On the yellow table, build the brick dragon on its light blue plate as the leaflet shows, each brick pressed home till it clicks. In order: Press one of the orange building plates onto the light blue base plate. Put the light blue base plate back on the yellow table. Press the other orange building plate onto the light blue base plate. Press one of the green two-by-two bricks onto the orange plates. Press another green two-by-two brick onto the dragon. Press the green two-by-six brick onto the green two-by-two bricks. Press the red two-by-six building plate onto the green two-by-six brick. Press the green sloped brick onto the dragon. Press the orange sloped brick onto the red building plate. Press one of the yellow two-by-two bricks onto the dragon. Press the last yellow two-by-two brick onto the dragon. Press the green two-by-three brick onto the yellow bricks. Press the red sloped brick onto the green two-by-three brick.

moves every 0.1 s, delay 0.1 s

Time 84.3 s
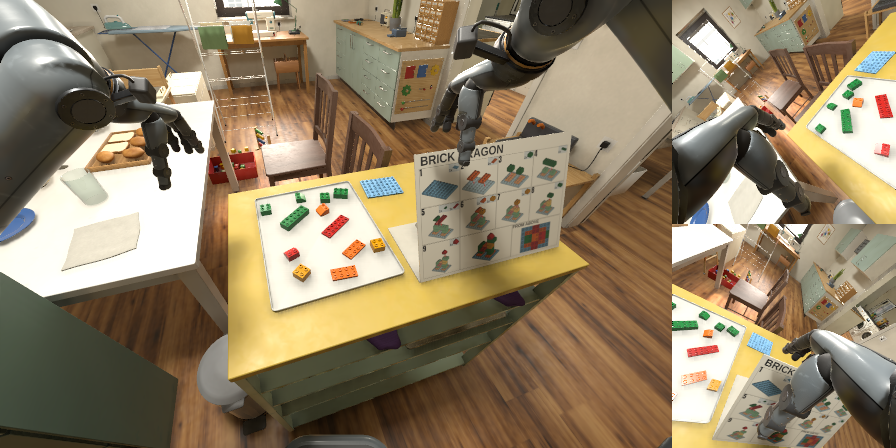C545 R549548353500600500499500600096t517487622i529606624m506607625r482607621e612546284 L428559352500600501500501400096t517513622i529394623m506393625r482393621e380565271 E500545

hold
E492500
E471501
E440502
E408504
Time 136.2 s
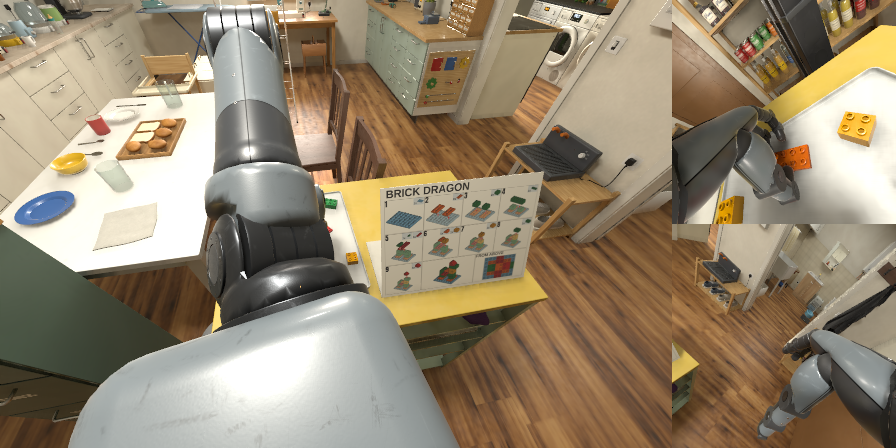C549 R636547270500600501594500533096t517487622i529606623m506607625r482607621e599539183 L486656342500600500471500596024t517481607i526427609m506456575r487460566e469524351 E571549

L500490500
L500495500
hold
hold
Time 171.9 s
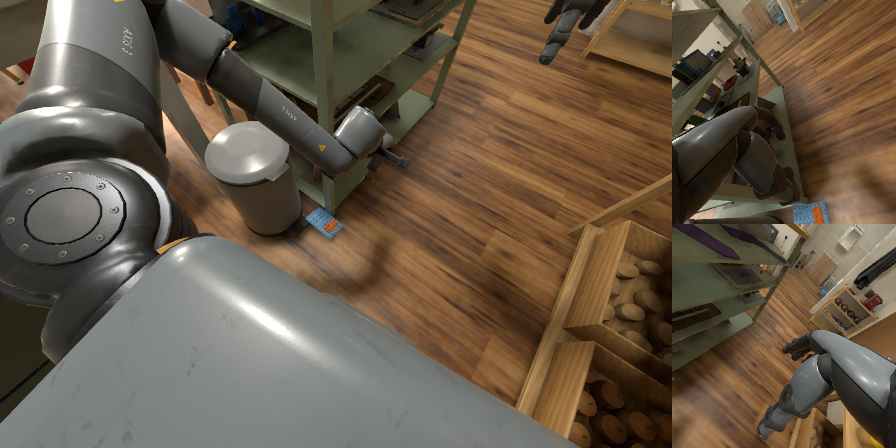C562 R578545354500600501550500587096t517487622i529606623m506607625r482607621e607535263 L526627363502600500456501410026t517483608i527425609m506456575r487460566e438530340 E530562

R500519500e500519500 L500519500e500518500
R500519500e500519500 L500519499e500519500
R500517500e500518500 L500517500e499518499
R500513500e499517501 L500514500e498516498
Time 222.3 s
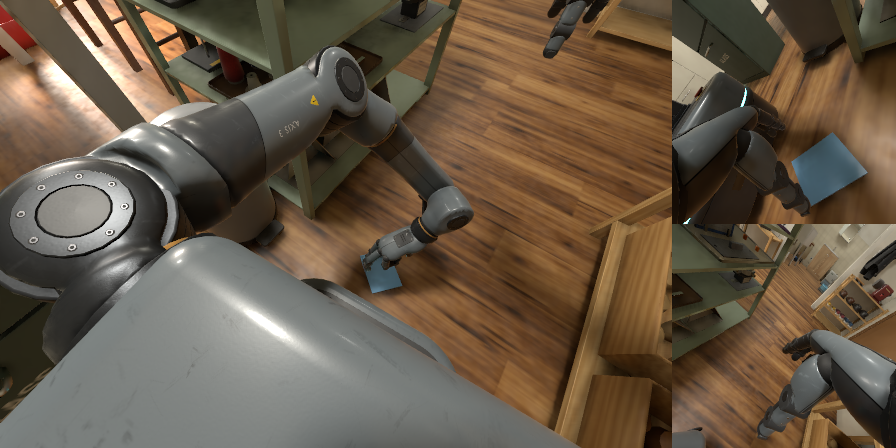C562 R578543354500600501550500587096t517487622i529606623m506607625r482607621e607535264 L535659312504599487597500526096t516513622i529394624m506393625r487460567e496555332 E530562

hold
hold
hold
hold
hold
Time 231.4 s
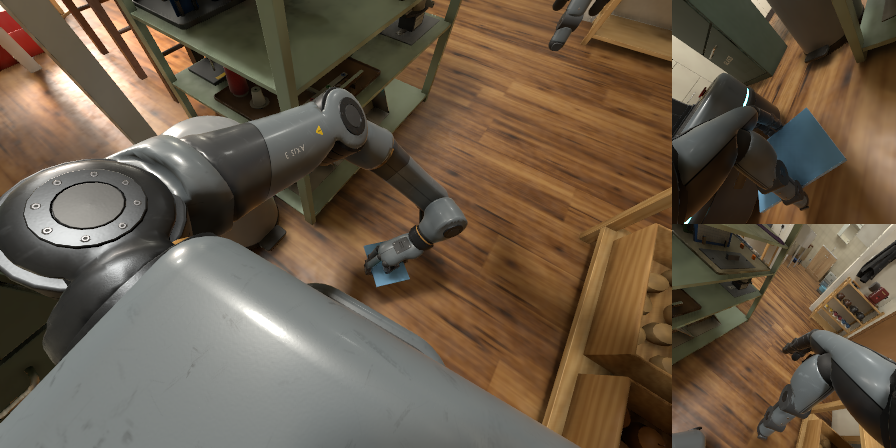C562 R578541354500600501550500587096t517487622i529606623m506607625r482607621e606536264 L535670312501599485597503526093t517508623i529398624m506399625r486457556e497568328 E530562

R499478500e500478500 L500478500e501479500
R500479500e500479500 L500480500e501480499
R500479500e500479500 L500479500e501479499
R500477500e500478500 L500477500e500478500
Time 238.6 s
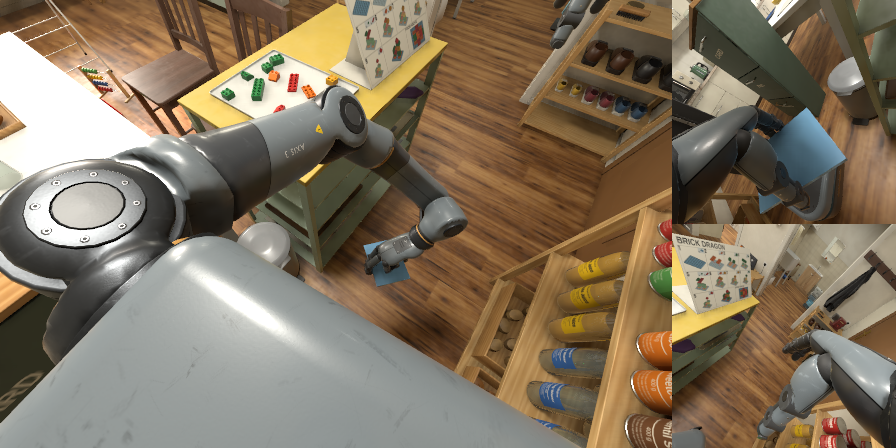C562 R578540354500600501550500587096t517487622i529606623m506607625r482607621e606535264 L535670312501599485597503526093t517509623i529399625m506400625r486457556e497567328 E530562

R500477500e500478500 L500477500i500508502m499508500e500478500
R499478500e500478500 L500478500i500509502m499508500e501478499
R499479500e500478500 L500480500i500509502m499509500e501479499
R500482500e501480499 L499482499i500509502m499508501e501481498
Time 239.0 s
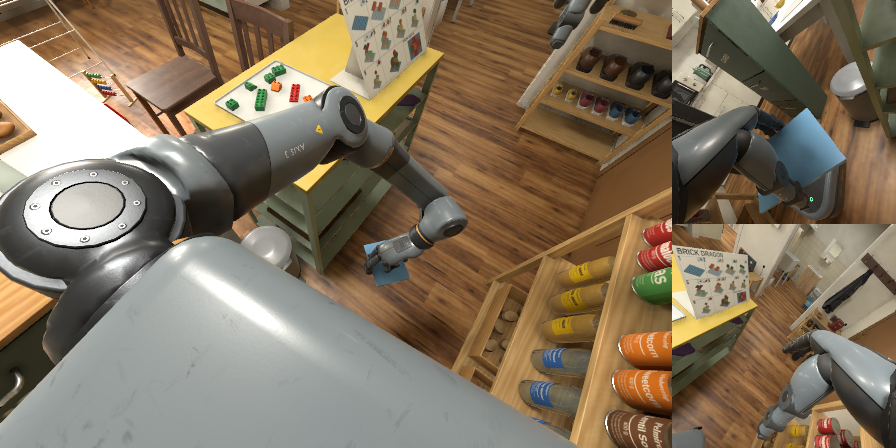C562 R578541354500600501550500587096t517487622i529606623m506607625r482607621e606535264 L535670312501599485597503526093t517509623i529399625m506400625r486457556e497567328 E530562

R500484499e501482499 L499484500t500484503i501508502m499508501e501484498
R500488499e501487499 L500487500i501508502m499508501e501487498
R500492500e500491500 L500491500i501508502m499508500
R500495500 L500495500i501509502m499509500
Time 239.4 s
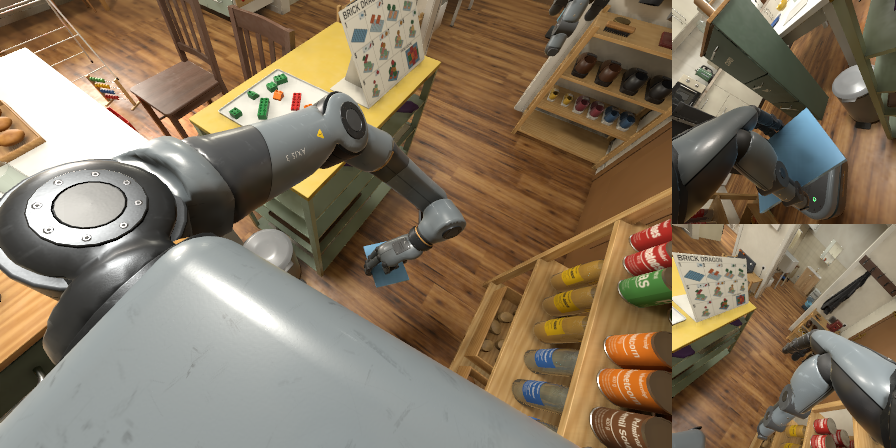C562 R578543354500600501550500587096t517487622i529606623m506607625r482607621e607536264 L535672312501599485597503526093t516508623i529398625m506399626r486457556e497568327 E530562

Li501509502m499509500
Lt501484503i501509502m499508500
Li501508502m499508500
R500499500 Li501508502m499508501
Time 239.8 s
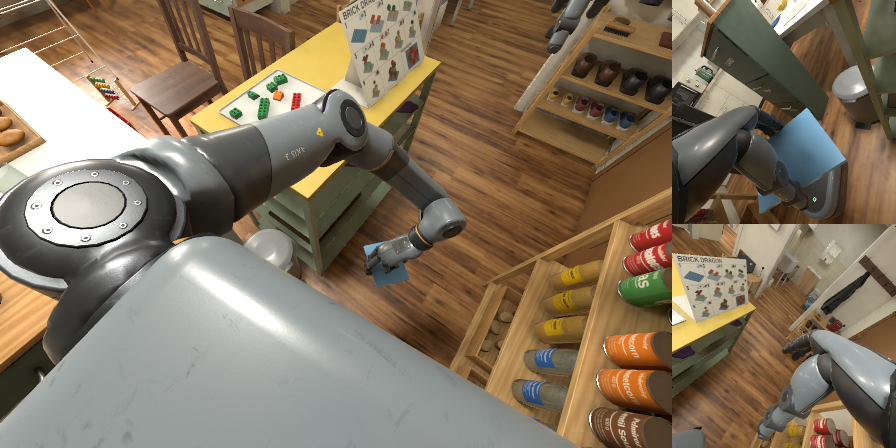C562 R578542354500600501550500587096t517487622i529606623m506607625r482607621e606535264 L535671312501599485597503526093t516509623i529399625m506400625r486457556e497567328 E530562

Li501508502m499508501
L498496500500501500500i501508502m499508501
L494489501500502500500i501509502m499508500
L490482502500503500500i501509502m499509500
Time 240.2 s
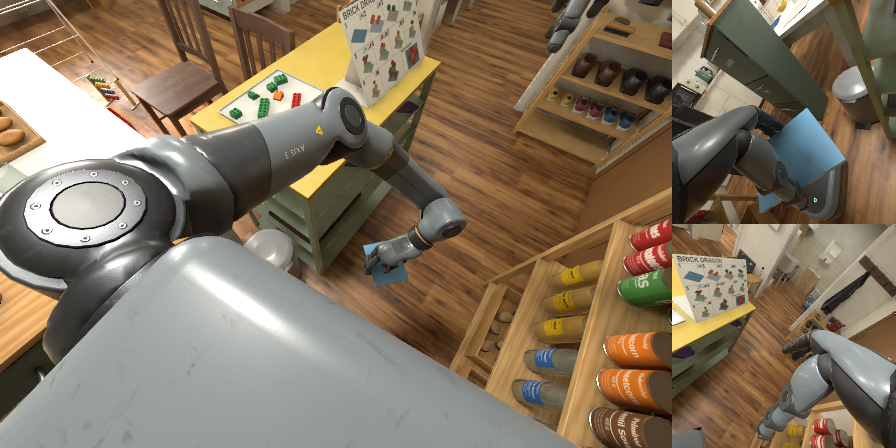C562 R578542354500600501550500587096t517487622i529606623m506607625r482607621e606535264 L535670312501599485597503525093t516509623i529398625m506399626r486457556e497567328 E530562

L488478502500503501500i501509502m499509500
L487476503500503501500i501508502m499508500
L485475503500504500500i501508502m499508500
L483474504500504500500i501508502m499508501
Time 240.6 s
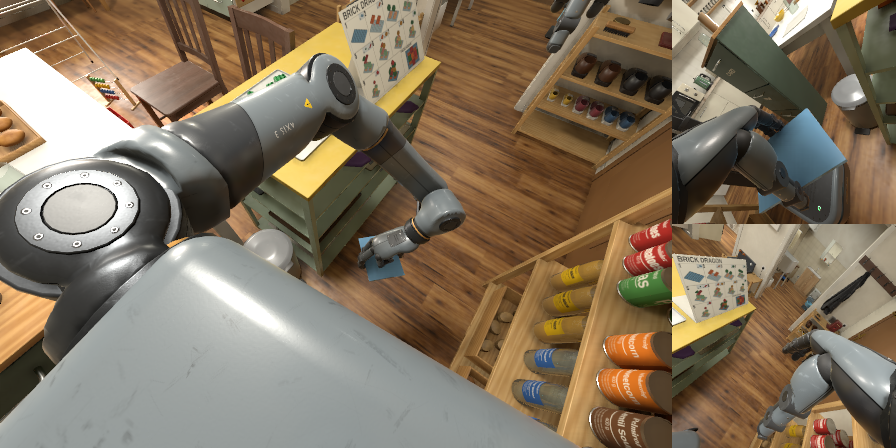C562 R578542354500600501550500587096t517487622i529606623m506607625r482607621e606535264 L529660313500599486598503520093t516509623i529398625m506400625r486457556e493558333 E530562

L481473505500504501500i501509502m499508501
L479472506499505501500i501509502m499508501
L476471507499505501500i501509502m499509500
L474471509500505500500t502484503i501508502m499508500
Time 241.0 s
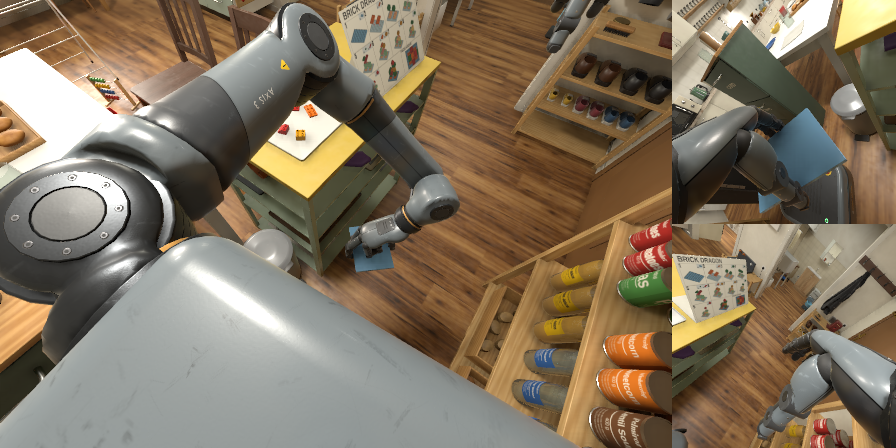C562 R578542354500600501550500587096t517487622i529606623m506607625r482607621e606535264 L521649315499599485599503513093t516509623i529399625m506399626r486457556e486547338 E530562

L472472511500506500500i501508502m499508500
L469473512500506501500i501508502m499508500
L467475514500506501500i501509502m499508501
L465477516500506501500t500484503i501509502m499508501
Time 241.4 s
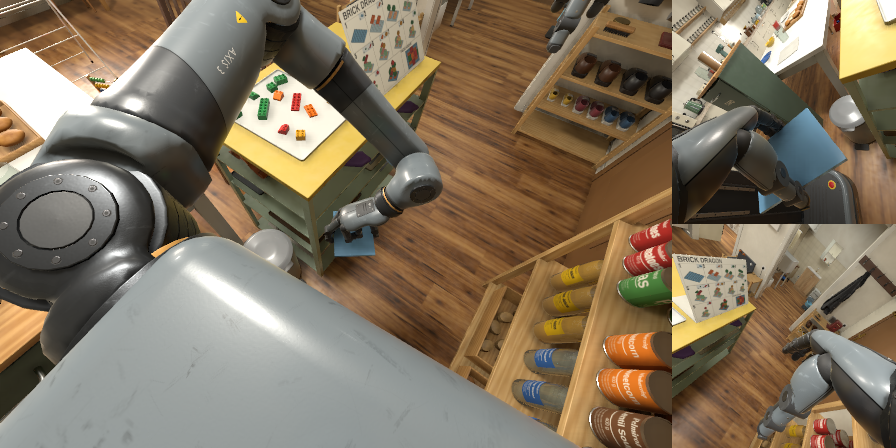C562 R578542354500600501550500587096t517487622i529606623m506607625r482607621e606535264 L508637320498599486600502505093t517509623i529398625m506400625r486457556e474535342 E530562

L463479518500506501500i501509502m499508501e466475500
L460482520500506501500i501508502m499508500e466476497
L460485521500506501500i501508502m499508500
L459487522500506501500i501508502m499508500e456489495
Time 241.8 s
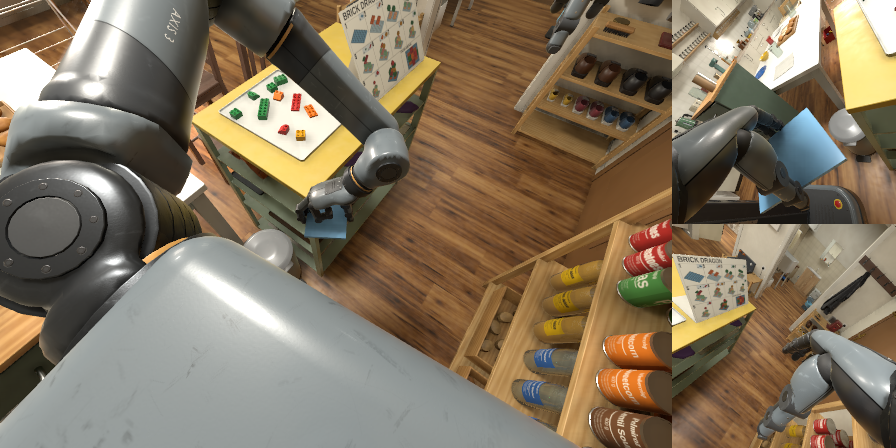C562 R578542354500600501550500587096t517487622i529606623m506607625r482607621e606535264 L491629328497599486600502495093t517509623i529398625m506400626r486457556e459524342 E530562

L458489523500507501500i501509502m499508500e451495493
L457491524500507501500i501509502m499508500e449499489
L457492525500507501500i501509502m499508501e450501485
L457494526500507501500i501508502m499508501e452499482
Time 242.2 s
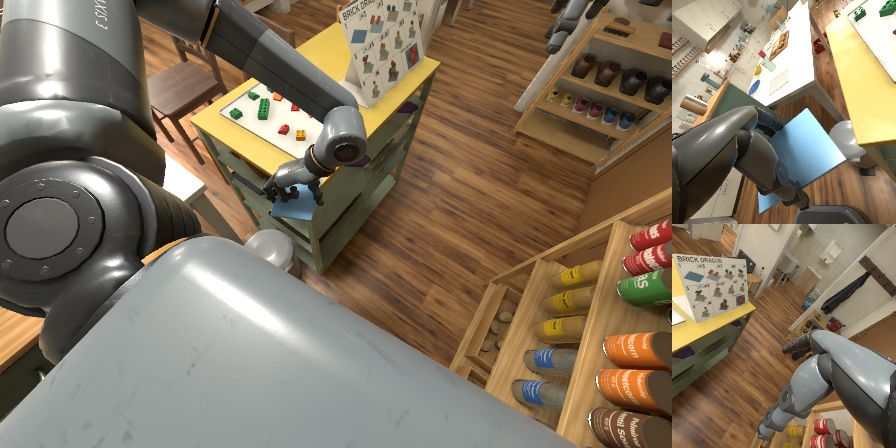C562 R578542354500600501550500587096t517487622i529606623m506607625r482607621e607535264 L473624338496599486599502485093t517509623i529399625m506400625r486457556e438521338 E530562

L457495526500507501500i501508502m499508501e456503480
L457496526501506501500i501508502m499508500e457504477
L457497526501506501500i501509502m499508500e463504476
L457498526500507501500i501509502m499509500e466505475
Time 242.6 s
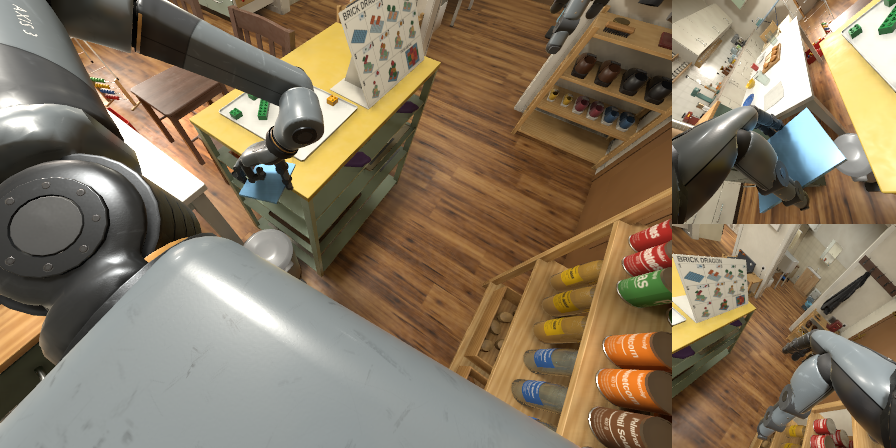C562 R578542354500600501550500587096t517487622i529606623m506607625r482607621e607535264 L454622349494599486597502476093t517508623i529398625m506399625r486457556e418522329 E530562

L458498527500507501500i501509502m499508500
L458498527501507500500i501508502m499508501
L459499526501506500500i501508502m499508501
L460500525501506501500i501508502m499508501
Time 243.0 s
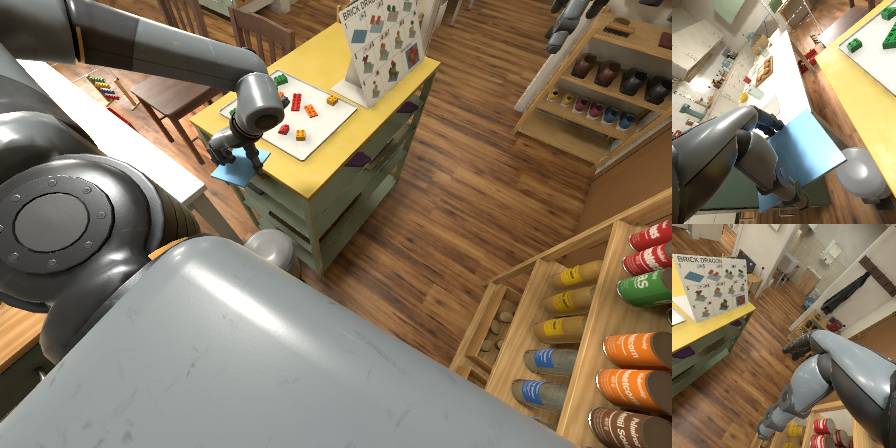C562 R578542354500600501550500587096t517487622i529606623m506607625r482607621e607535264 L436622360493599487594502466093t517509623i529398625m506399625r486457556e405524318 E530562

L461500524501506501500i501509502m499509500
L462500524501506500500i501509502m499509500
L464499524500506500500i501509502m499508500
L465499522500506500500i501508502m499508500
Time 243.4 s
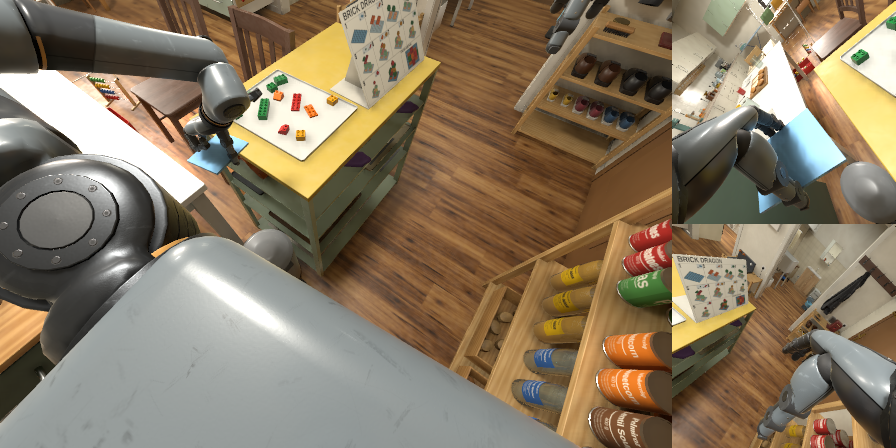C562 R578542354500600501550500587096t517487622i529606623m506607625r482607621e607535264 L419622371491599488590503457093t517509623i529399625m506400625r486457556e399525310 E530562

L466500521501505500500i501508502m499508500
L467501520501505500500i501508502m499508501
L469501520500505501500i501509502m499508501
L471500519501505501500i501509502m499508501
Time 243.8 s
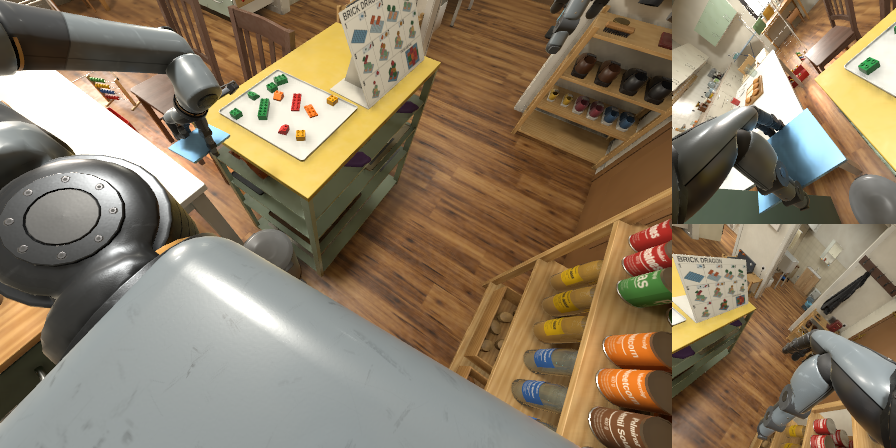C562 R578542354500600501550500587096t517487622i529606623m506607625r482607621e607535264 L404622380491599488587502450093t517509623i529398625m506399625r486457556e397525307 E530562

L473500517501505500500i501509502m499509500
L475500516501504500500i501508502m499508500
L477500515500503500500i501508502m499508500
L479500513500503500500i501508502m499508500
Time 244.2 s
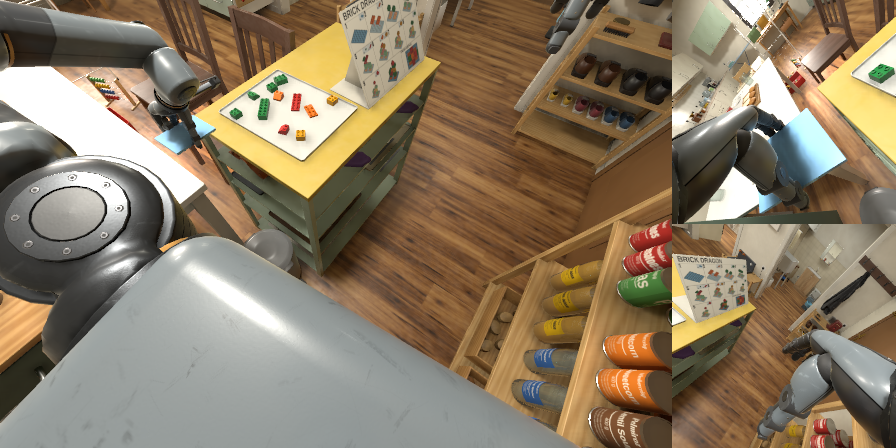C562 R578542354500600501550500587096t517487622i529606623m506607625r482607621e607535264 L393622387489599489583503445093t517509623i529398625m506400625r486457556e397526307 E530562

L481500512501503500500i501509502m499508501
L485500509501503500500i501509502m499508501
Li501509502m499508501
Li501508502m499508500
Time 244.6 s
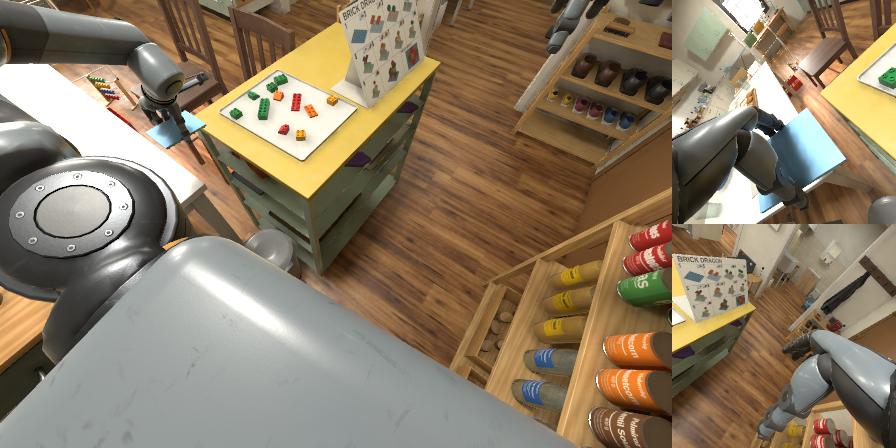C562 R578542354500600501550500587096t517487622i529606623m506607625r482607621e607535264 L385622392489599490581503441093t517509623i529399625m506399626r486457556e398526309 E530562

Li501508502m499508500
L500500500i501508502m499508500
Li501509502m499508500
Li501509502m499508500
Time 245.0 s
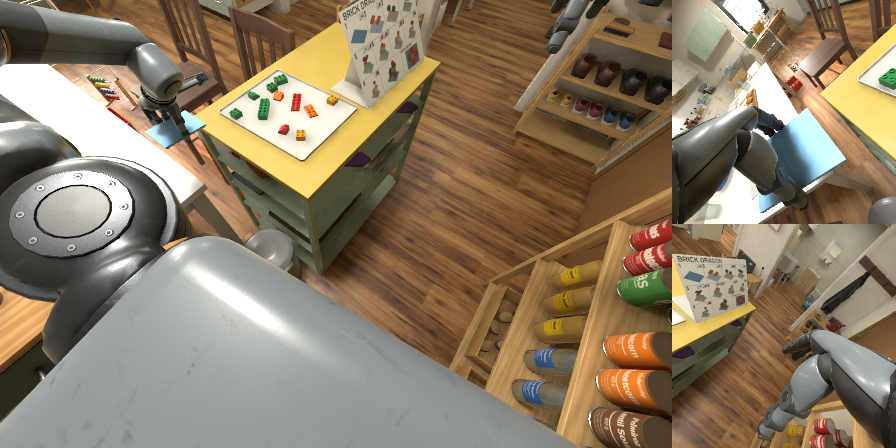C562 R578542354500600501550500587096t517487622i529606623m506607625r482607621e606535264 L385623392489599490581503441093t517509623i529398625m506399625r486457556e397526309 E530562

Li501509502m499508501 B501500500
Li501508502m499508501 B506500500
Li501508502m499508501 B512500500
Li501508502m499508500 B519500500
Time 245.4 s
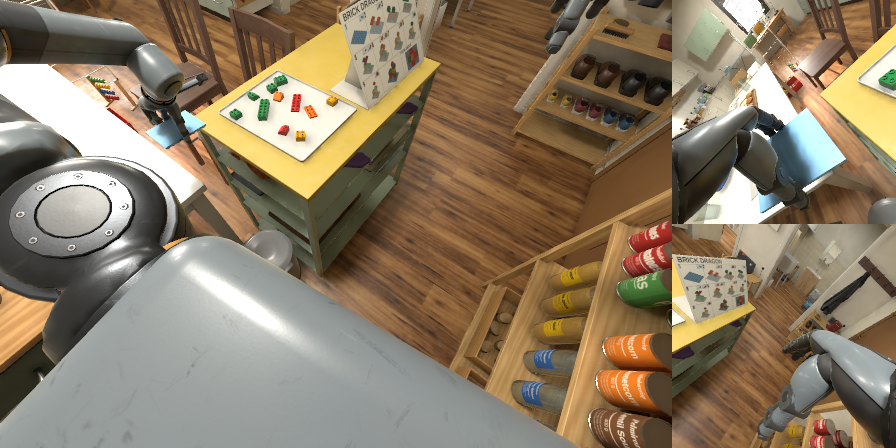C562 R578542354500600501550499587096t517487622i529606623m506607625r482607621e607535264 L386622392489599491581503441093t517509623i529398625m506399626r486457556e398526309 E530562

Li501509502m499509500 B526500501
Li501509502m499509500 B533500501
Li501509502m499508500 B539500501
Li501508502m499508501 B545500501
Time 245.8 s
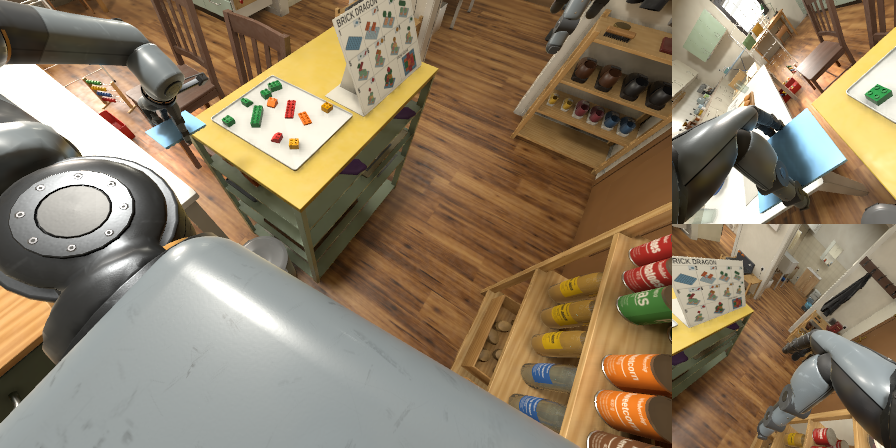C562 R578542354500600501550499587096t517487622i529606623m506607625r482607621e606535262 L385623392489599491581503441093t517509623i529399625m506400625r486457556e397526307 E530562

Li501508502m499508501 B550500501
Li501508502m499508501 B555500501
L501500501i501509502m498508500 B558500501
Li501509502m498508500 B562500502
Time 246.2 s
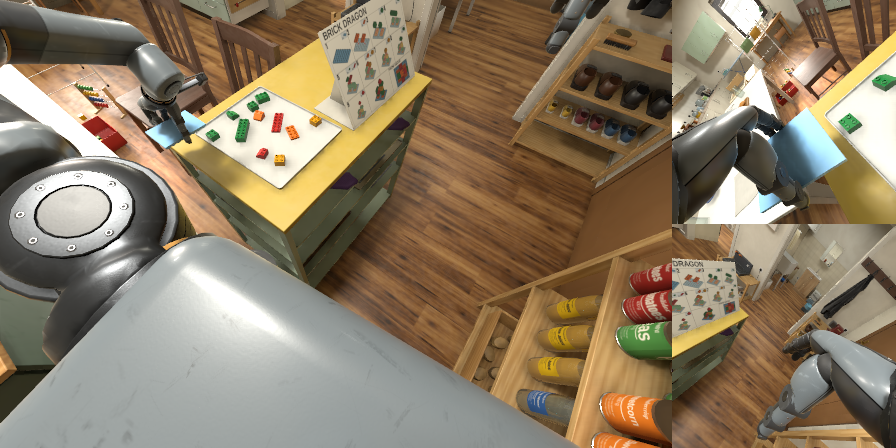C562 R578542354500600501550499587096t517487622i529606623m506607625r482607621e605535261 L385622392489599491581503441093t517509623i529398625m506399626r486457556e396526307 E530562

Li501509502m498508500 B565500502
Li501508502m498508500 B567500502
Li501508502m498508501 B569500502
Li501508502m498508501 B570500503
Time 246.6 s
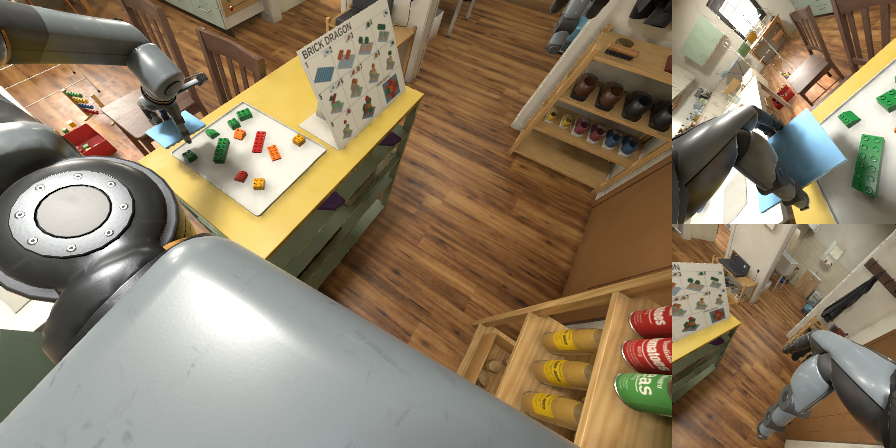C562 R578542354500600501550500587096t517487622i529606623m506607625r482607621e605535261 L385622392489599490581503441093t517509623i529398625m506400625r486457556e396526306 E530562

Li501509502m498508501 B570500503
Li501509502m498509500 B569500502
Li501509502m498509500 B568500502
Li501508502m498508500 B565500502
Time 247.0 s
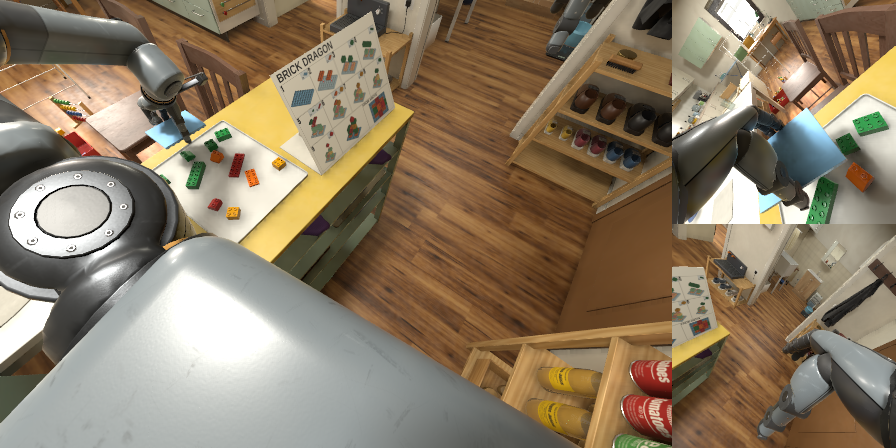C562 R578542354500600501550500587096t517487622i529606623m506607625r482607621e605535260 L385623392489599490581503441093t517509623i529399625m506400626r486457556e396526305 E530562

Li501508502m498508500 B563500502
Li501508502m498508500 B560500502
Li501509502m498508501 B556500502
Li501509502m498508501 B552500502
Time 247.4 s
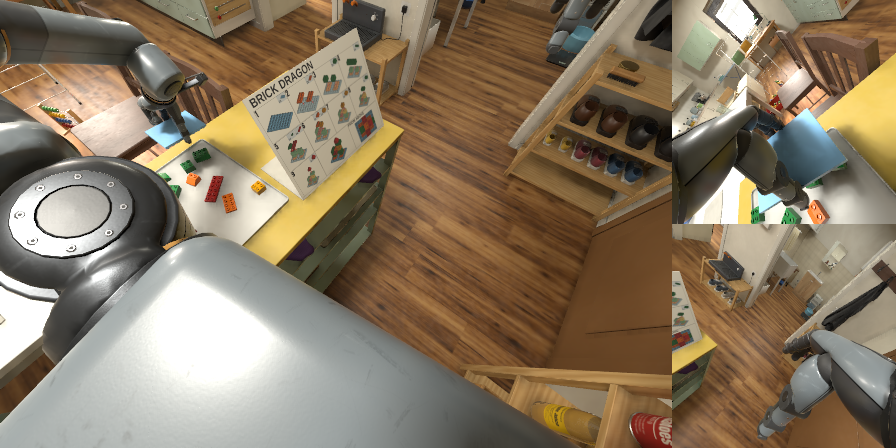C562 R578542354500600501550500587096t517487622i529606623m506607625r482607621e605535261 L385623392489599490581503441093t517509623i529398625m506399625r486457556e396526306 E530562

Li501509502m498508501 B547500501
Li502508502m498508500 B541500501
Li502508502m498508500 B535500501
Li502508502m498508500 B529500501
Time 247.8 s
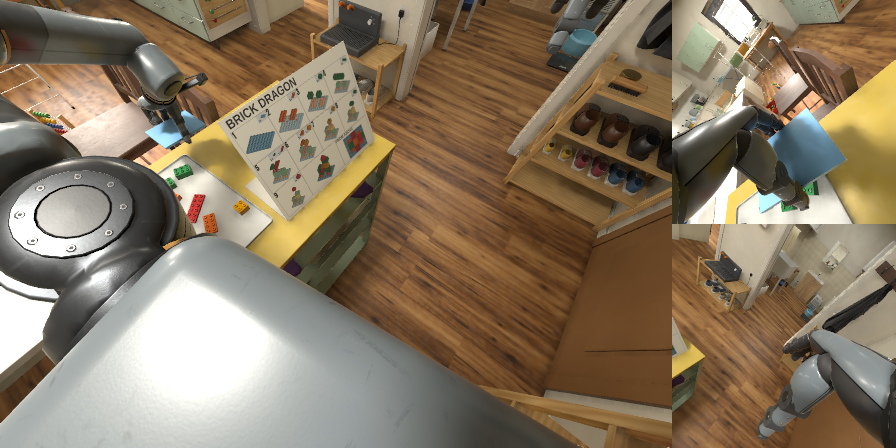C562 R578542354500600500550500587096t517487622i529606623m506607625r482607621e605535262 L385623392489599490581503441093t517509623i529398625m506399625r486457556e396526306 E530562

Li501509502m498508500 B522500501
Li502509502m498508501 B516500500
Li502509502m498508501 B509500500
Li502508502m498508501
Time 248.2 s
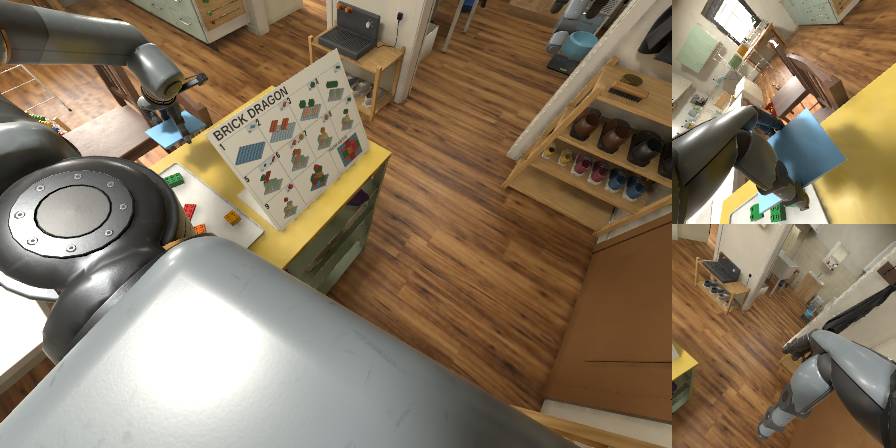C562 R578542354500600500550500587096t517487622i529606623m506607625r482607621e606535263 L385623392489599490581503441093t517509623i529399625m506399625r486457556e397526308 E530562

Li502508502m498508500
Li502508502m498508500
Li502509502m498508500
Li502509502m498508500
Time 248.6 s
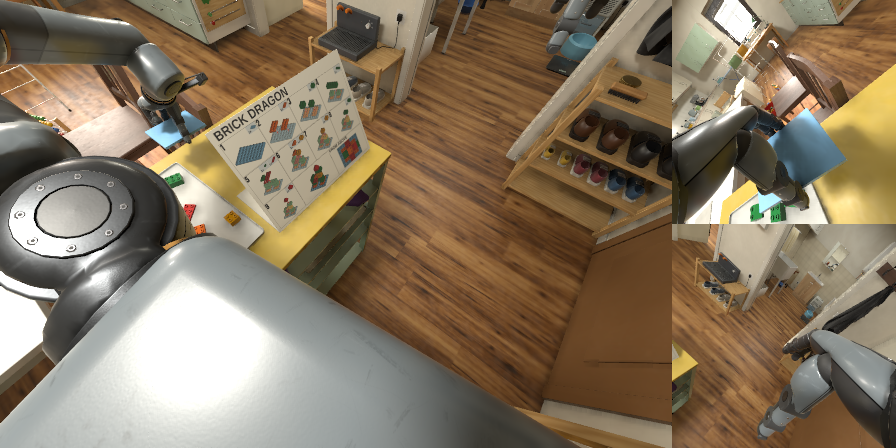C562 R578542354500600501550499587096t517487622i529606623m506607625r482607621e607535264 L385622392489599491581503441093t517509623i529398625m506399625r486457556e398526309 E530562

Li502509502m498508500
Li502508502m498508501
Li502508502m498508501
Li502508502m498508501
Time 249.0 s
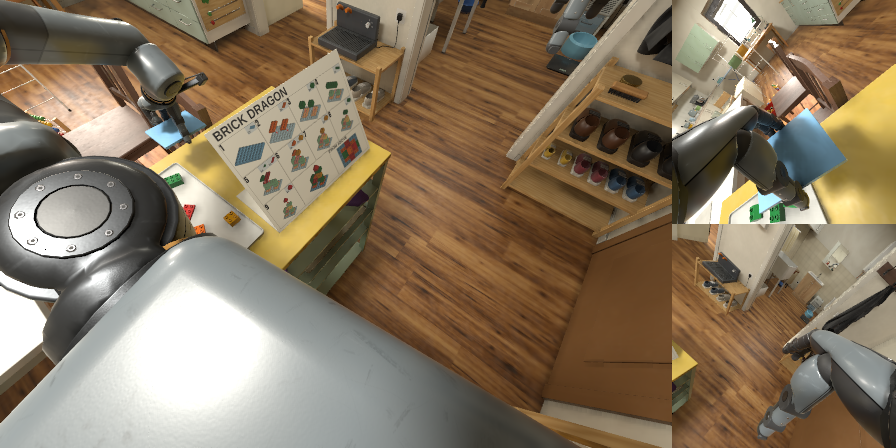C562 R578542354500600501550500587096t517487622i529606623m506607625r482607621e606535264 L385623392489599490581503441093t517509623i529398625m506399625r486457556e397526309 E530562

Li502509502m498509500
Li502509502m498509500 E506498
Li502509502m498509500 E528491
Li502508502m498508501 E561481
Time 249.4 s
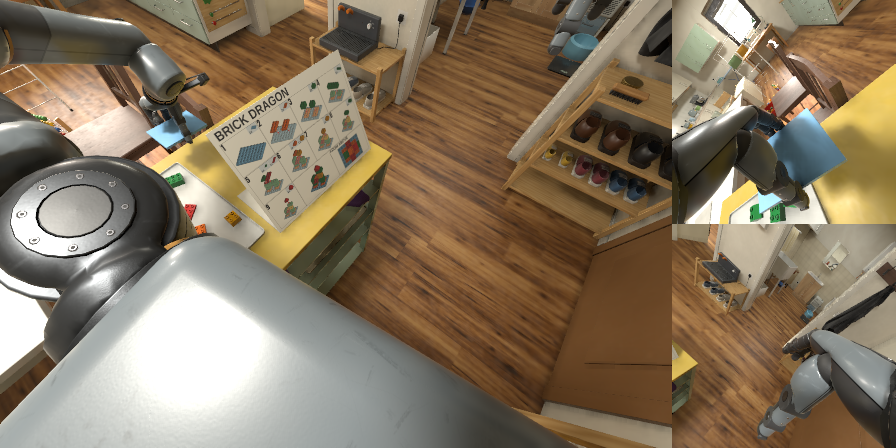C562 R579542353500600501551500586096t517487622i529606623m506607625r482607621e607535262 L387623393489599491580503440093t517509623i529399625m506400625r486457556e398526310 E531562

Li502508502m498508501 E593471
Li502508502m498508501 E614464
Li502509502m498509500 E617463
Li502509502m498509500 E602468
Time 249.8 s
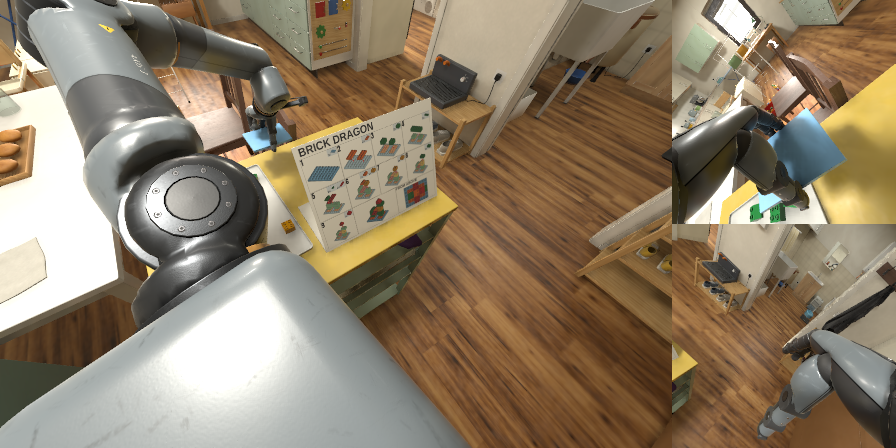C555 R618544312500600501580500561096t517487622i529606623m506607625r482607621e609537218 L455624422486599495551503414093t517508623i529398625m506399626r486457556e434528341 E553555

Li502509502m498508500 E571477
Li502508502m498508500
Li502508502m498508500
Li502508502m498508501
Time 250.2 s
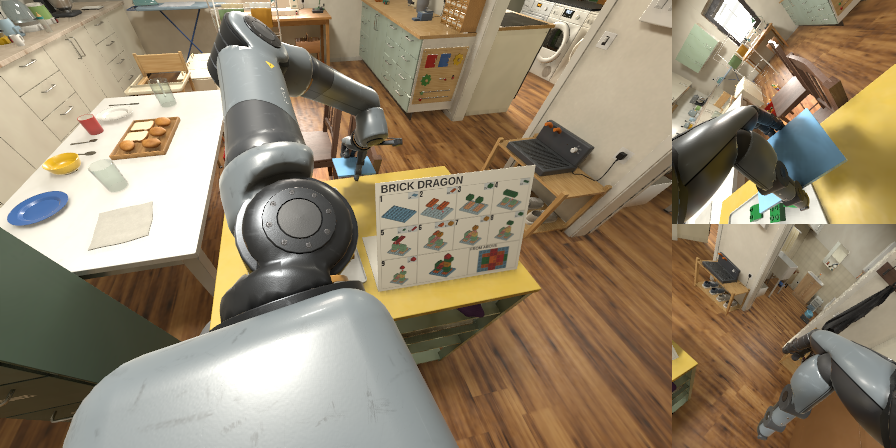C549 R636546272500600501594500534096t517487622i529606623m506607625r482607621e599538184 L513626425486599500524503403093t517509623i529398625m506399625r486457556e469530354 E570549

Li502509502m498508501
Li502509502m498508501
Li502509502m498509500
Li502508502m498508500
